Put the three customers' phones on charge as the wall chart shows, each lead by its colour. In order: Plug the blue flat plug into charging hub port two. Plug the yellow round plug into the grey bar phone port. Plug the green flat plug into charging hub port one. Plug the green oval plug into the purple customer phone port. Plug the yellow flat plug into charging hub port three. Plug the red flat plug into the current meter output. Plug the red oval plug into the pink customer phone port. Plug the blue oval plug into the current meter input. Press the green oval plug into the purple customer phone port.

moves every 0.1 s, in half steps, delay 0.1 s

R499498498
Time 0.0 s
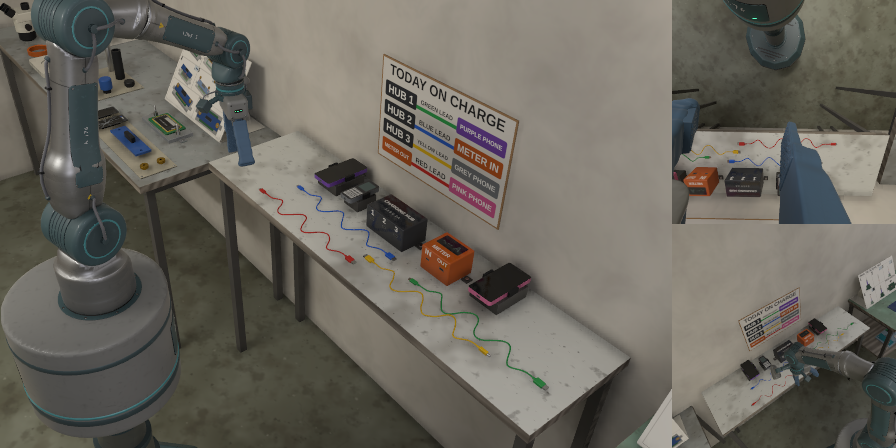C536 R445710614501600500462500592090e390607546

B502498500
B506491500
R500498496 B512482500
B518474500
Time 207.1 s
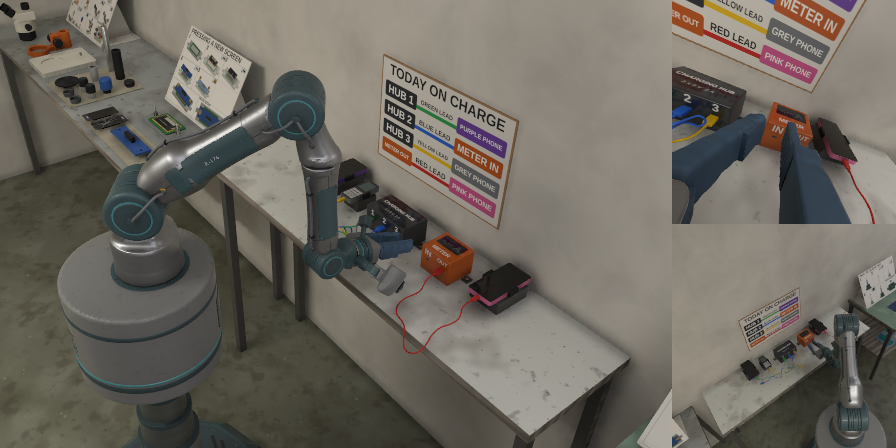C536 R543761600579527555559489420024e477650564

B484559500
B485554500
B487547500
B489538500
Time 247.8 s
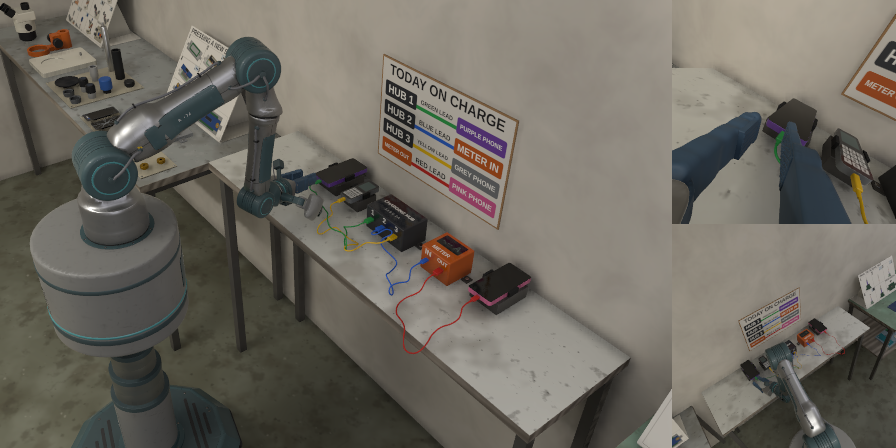C536 R486771684555523581583491446030e453661632

R456446469497500504540
R458454472494500510540
R470464482491500516534
R481472490486500521500
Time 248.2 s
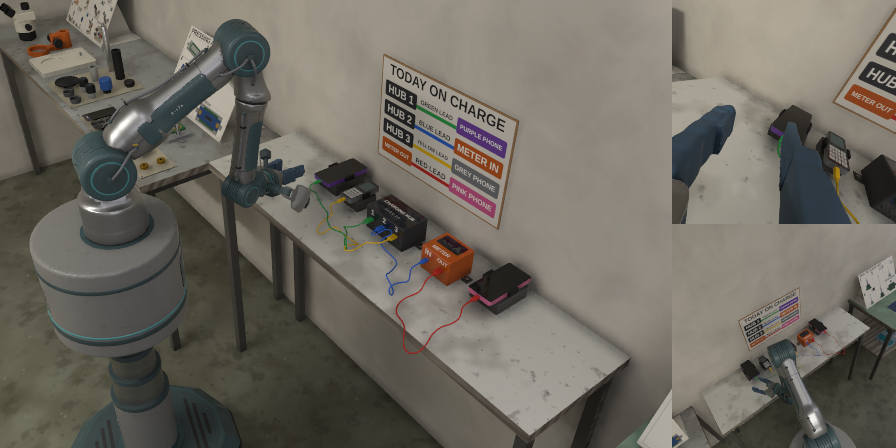C536 R478761678554528579584494446076e446646627

R491476496482498525500
R494478497480498526500
R495478496482500525500
R496480497484500525500
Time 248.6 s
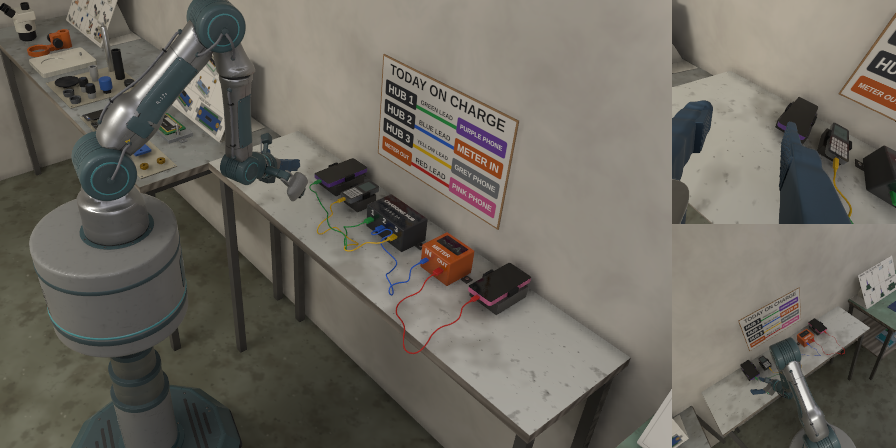C536 R476756677547548575584501447080e432630621

R497484499487500518500
R496490497491500509500
R497494499496500505500
hold
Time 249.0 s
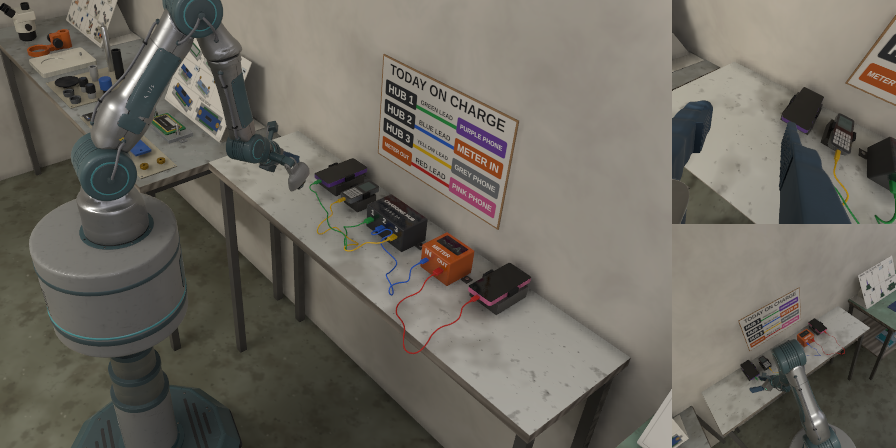C536 R476754676541559570584506446080e426625618

hold
hold
hold
hold
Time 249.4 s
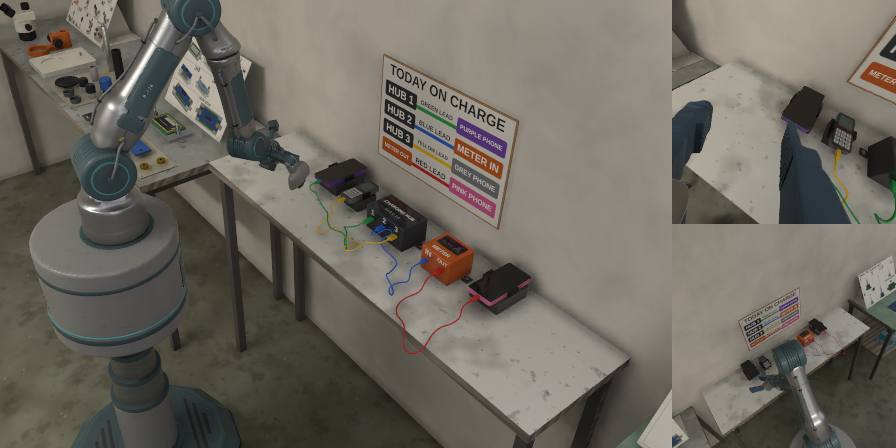C536 R476754676541559570584506446080e426625618

hold
hold
hold
hold
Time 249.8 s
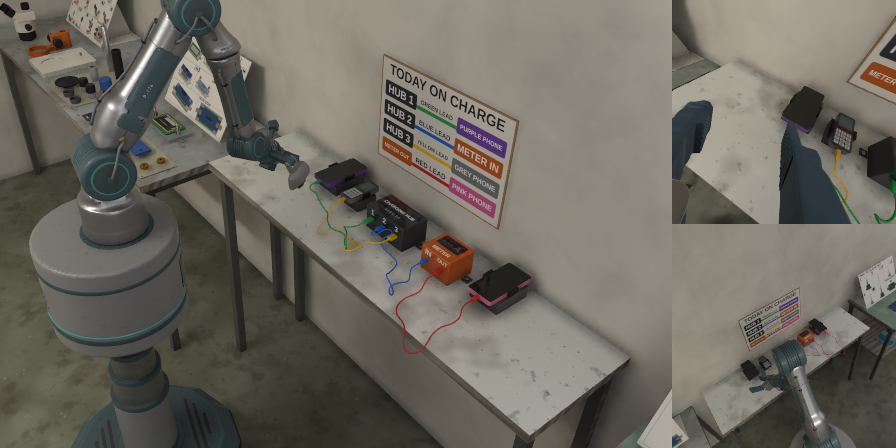C536 R476754676541559570584506446080e426625618

hold
hold
hold
hold
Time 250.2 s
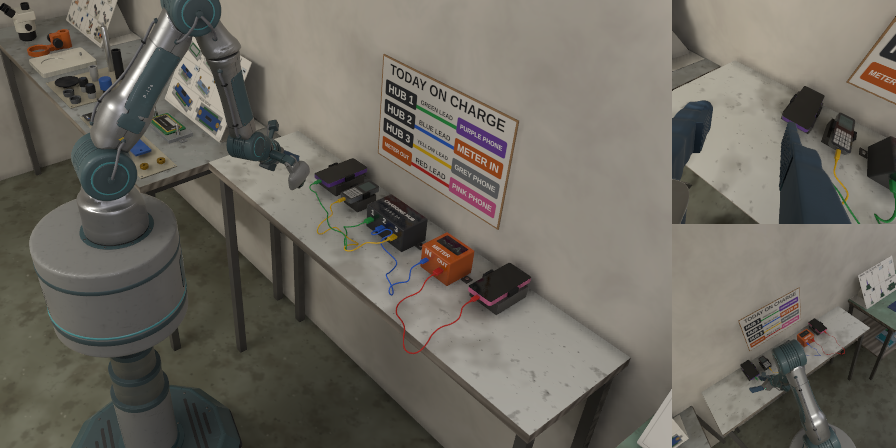C536 R476754676541559570584506446080e426625618

done
